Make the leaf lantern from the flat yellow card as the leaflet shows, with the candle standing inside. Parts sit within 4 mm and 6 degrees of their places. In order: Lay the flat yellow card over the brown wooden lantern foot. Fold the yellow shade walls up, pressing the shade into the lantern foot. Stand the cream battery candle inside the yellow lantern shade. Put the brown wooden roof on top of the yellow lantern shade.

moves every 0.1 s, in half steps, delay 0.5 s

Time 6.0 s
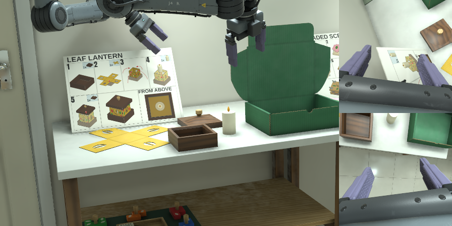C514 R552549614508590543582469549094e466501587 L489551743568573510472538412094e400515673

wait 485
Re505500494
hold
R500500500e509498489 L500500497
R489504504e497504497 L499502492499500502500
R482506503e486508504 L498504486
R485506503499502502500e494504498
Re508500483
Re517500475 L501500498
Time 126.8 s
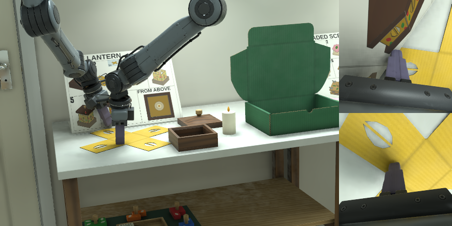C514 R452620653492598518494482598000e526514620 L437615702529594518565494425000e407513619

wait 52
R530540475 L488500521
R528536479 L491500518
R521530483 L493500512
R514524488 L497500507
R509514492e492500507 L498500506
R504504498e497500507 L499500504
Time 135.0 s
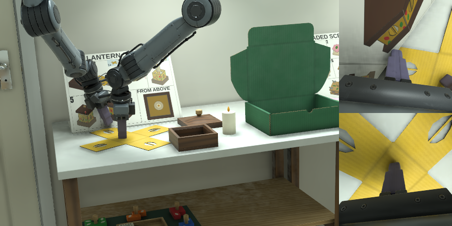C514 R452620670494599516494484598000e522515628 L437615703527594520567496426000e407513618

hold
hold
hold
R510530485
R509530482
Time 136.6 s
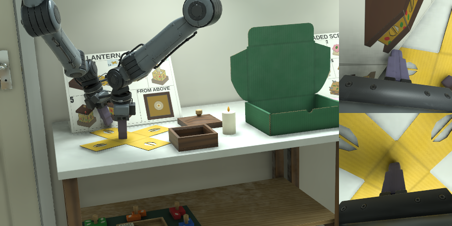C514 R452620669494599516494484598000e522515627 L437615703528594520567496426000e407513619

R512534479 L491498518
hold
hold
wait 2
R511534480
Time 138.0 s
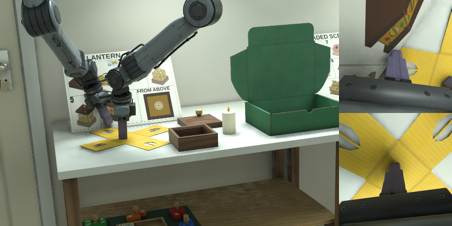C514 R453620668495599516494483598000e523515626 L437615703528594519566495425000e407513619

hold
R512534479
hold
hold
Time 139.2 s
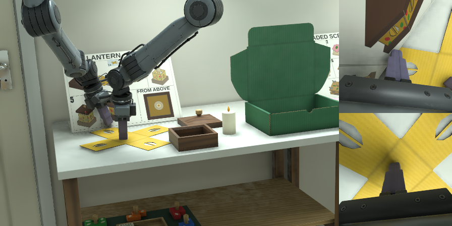C514 R453620667494598516494483598000e523515626 L437615704528594519566495425000e407513619

R513534477
hold
hold
hold
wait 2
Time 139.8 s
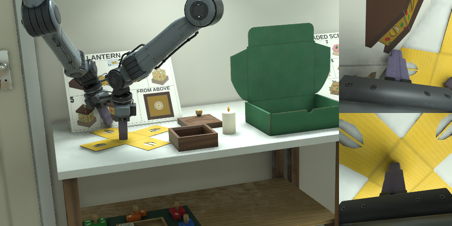C514 R453620667494598517494483598000e523515626 L437615704528594519566495425000e407513620

R513536477
R514534476 L488498518
R513534474
R514534473
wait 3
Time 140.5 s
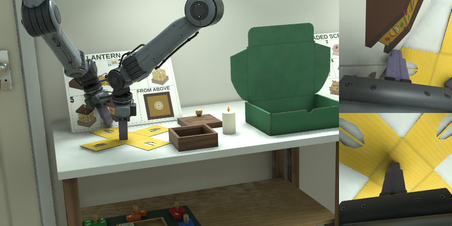C514 R453620666494598517494483598000e524515625 L437615704528594519566495425000e407513620

hold
hold
hold
hold
R514534476 L488498518
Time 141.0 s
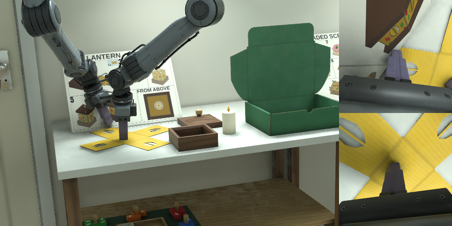C514 R453620666494598517494483598000e524515625 L437615704528594519566495425000e407513620

R513534474
R514536473 L487498520
hold
R514536473
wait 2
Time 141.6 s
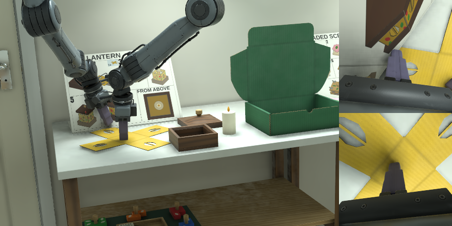C514 R454620665494598517494483598000e524515625 L437615704528594519566495425000e407513620

hold
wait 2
R514534473 L487498520
R515534471
R517534470
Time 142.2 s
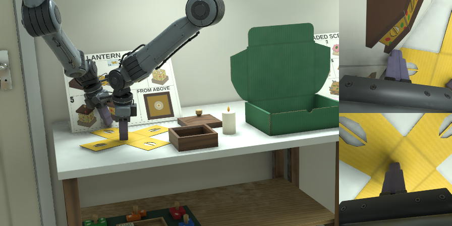C514 R454620665494598517494483598000e524515625 L437615704528594518566495425000e407513620

R517534470 L487498523
hold
hold
hold
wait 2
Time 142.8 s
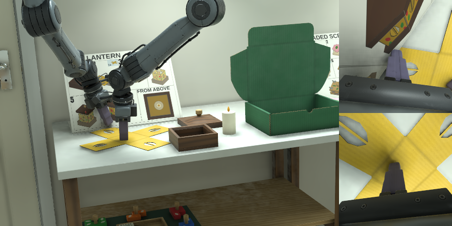C514 R454620665494598517494482598000e525515624 L437615704528594518566495425000e407513620

hold
hold
hold
hold
R516536474
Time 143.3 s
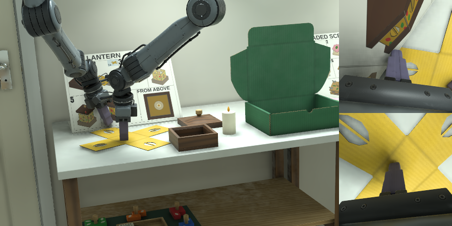C514 R454620664494598517494483598000e525515624 L437615704528594518566495425000e407513620

R516538474
L486498524
R516538474
hold
R516540474
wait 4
R497500500500500500510 L497500500500500500500
R497500500500500500505
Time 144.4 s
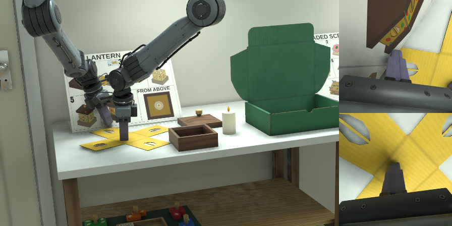C514 R454620664494598517494482598000e525514624 L437615704528594518566495425000e407513620

hold
hold
hold
hold
hold
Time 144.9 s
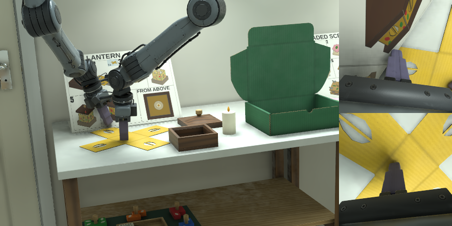C514 R454620664494598518494482598000e525515624 L437615704529594517565494424000e407514620

hold
hold
hold
hold
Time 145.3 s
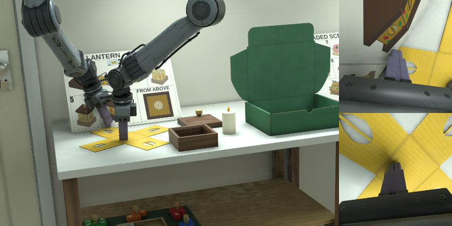C514 R454619664494598517494483598000e525515624 L437615704529594518566495425000e407514620

hold
hold
hold
hold
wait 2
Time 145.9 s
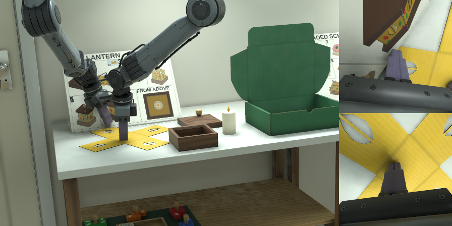C514 R454619664494598517494483598000e525515624 L437615704529594518566495425000e407513620

hold
hold
hold
hold
hold
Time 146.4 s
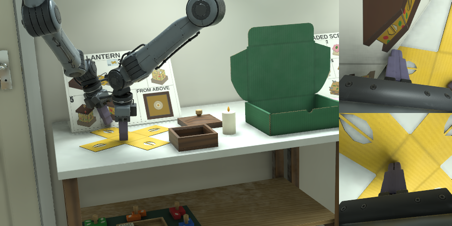C514 R454619663494598517494483598000e525515623 L437615704528594518566495425000e407513620

hold
hold
hold
hold
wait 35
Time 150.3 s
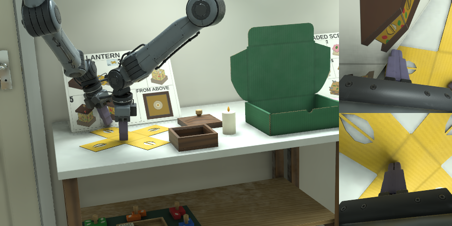C514 R454619664494598517494483598000e525515624 L437615704528594518566495425000e407513620

hold
hold
hold
hold
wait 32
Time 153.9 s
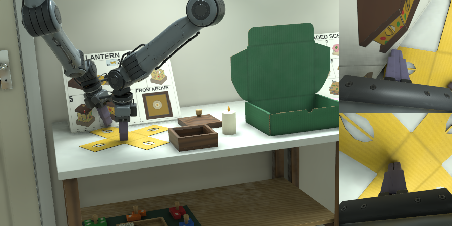C514 R454619664494598517494483598000e525515624 L437615704528594518566495425000e407513620

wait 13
R499500502 L500500497
R499494502 L501500496
R498488509 L503500493
R496484517499500502500 L505498491
R492490529497500500500 L503498493
R490496535496500499500 L502500494
R491500531
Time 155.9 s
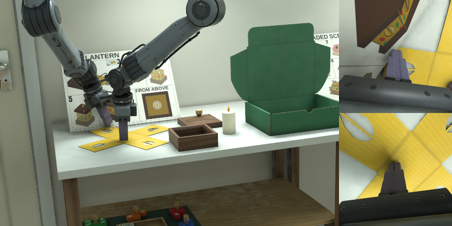C514 R454619664494598517494483598000e525515623 L437615704528594518566495425000e407513620

R497502520
R498508509
R500512503
R500516500e494500511
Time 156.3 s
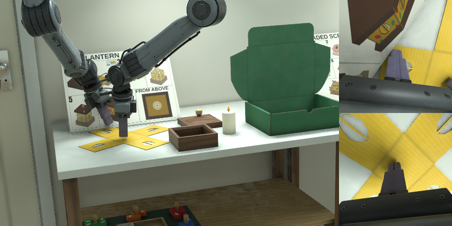C514 R453617668494599516494484599000e523515625 L438615702528594518566495425000e408513618

R500518500
R500514500
R500514500
R501516496
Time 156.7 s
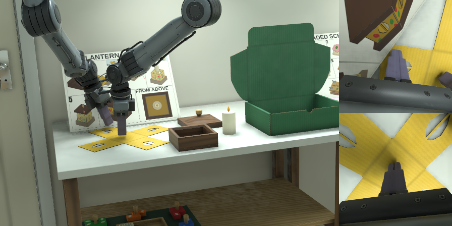C514 R452618672494599515494485599000e521515627 L438615702528594518566495425000e408513618

R502516491499498502500
R504516485
R508518478
R510518472 L498500499
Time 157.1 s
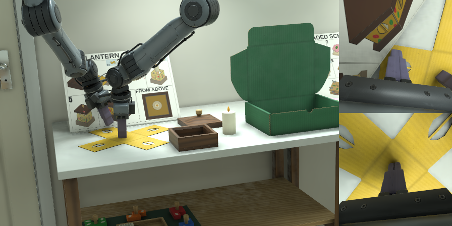C514 R452620672495599515494485599000e520515628 L438615702528594518566495425000e408513618

R512520466 L498500499
R513520467 L497500500
R514520470 L499502502
R513522474
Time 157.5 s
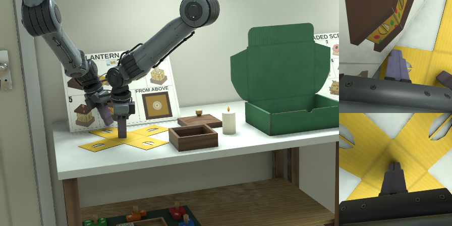C514 R452620672494599515494485599000e521515627 L438615702528594518566495425000e408513618

hold
L498500499
hold
hold
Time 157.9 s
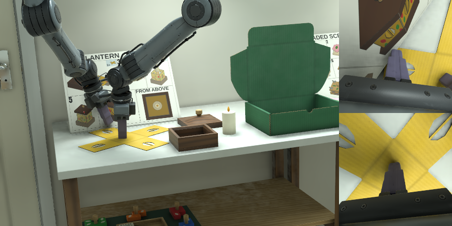C514 R452620669493599516494484598000e522515626 L437615703528594518566494425000e408513619

hold
hold
hold
hold
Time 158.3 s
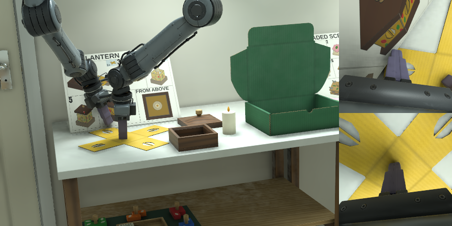C514 R453620668494599515493484599000e523515625 L437615703529594518566494425000e408513619

hold
hold
hold
hold
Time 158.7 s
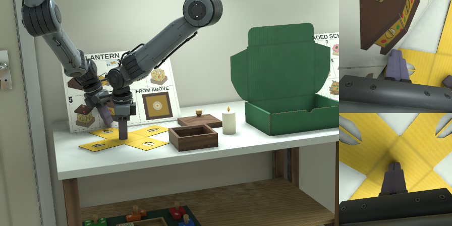C514 R453620667494599515493485599000e523515625 L437615703529594518566494425000e408513619

R507520495
L499502502
R505520494
R505518494 L497502503
hold
R505518494 L496502505
R505518497
hold
R504518498
